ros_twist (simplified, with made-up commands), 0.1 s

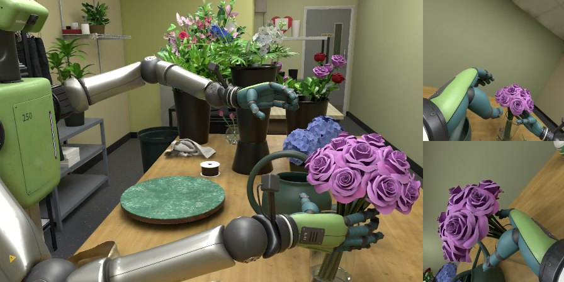R 797 -213 209, 48 88 4, 87 -47 -14, 96, tips 5 -18 120, 23 116 120, 4 118 123, -16 134 108, -35 118 92. L 706 22 359, 29 -90 -33, -90 -14 -42, 73, tips 11 -8 124, 22 -95 125, 4 -95 126, -12 -97 122, -28 -97 106. Camera 578 -861 512, -3 96 -26, 100 3 -2

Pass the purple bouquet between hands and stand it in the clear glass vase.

right_twist: {linear: {x: -0.029, y: -0.054, z: -0.010}, angular: {x: 0.00, y: 0.00, z: 0.00}}
right_gripper: {position: 0.096}
right_thumb: {thumb_x: 0.000, thumb_y: 0.000, thumb_z: 0.000}
right_index: {index_x: 0.000, index_y: 0.000, index_z: 0.000}
right_middle: {middle_x: 0.000, middle_y: 0.000, middle_z: 0.000}
right_ring: {ring_x: 0.000, ring_y: 0.000, ring_z: 0.000}
right_little: {little_x: 0.000, little_y: 0.000, little_z: 0.000}
left_twist: {linear: {x: 0.000, y: 0.000, z: 0.000}, angular: {x: 0.00, y: 0.00, z: 0.00}}
left_gripper: {position: 0.072}
left_thumb: {thumb_x: 0.000, thumb_y: 0.000, thumb_z: 0.000}
left_index: {index_x: 0.000, index_y: 0.000, index_z: 0.000}
left_middle: {middle_x: 0.000, middle_y: 0.000, middle_z: 0.000}
left_ring: {ring_x: 0.000, ring_y: 0.000, ring_z: 0.000}
left_little: {little_x: 0.000, little_y: 0.000, little_z: 0.000}
